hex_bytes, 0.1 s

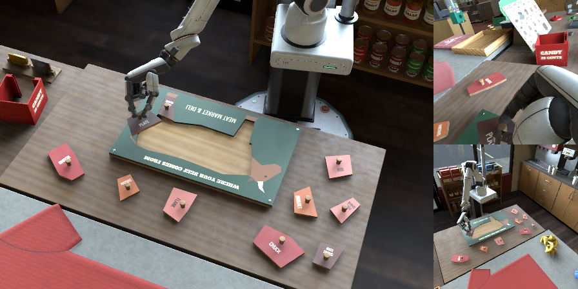R -250 1390 1261, -7 68 -73, -99 2 11, 3, tips 21 49 176, 22 81 179, 9 64 89, -14 61 79, -31 59 72. Base. Camera 1487, 1 78 63, 100 -1 0

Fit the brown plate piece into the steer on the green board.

8167A580F88B80B77AFFF800800800800800800800800800800800800800800800800800800
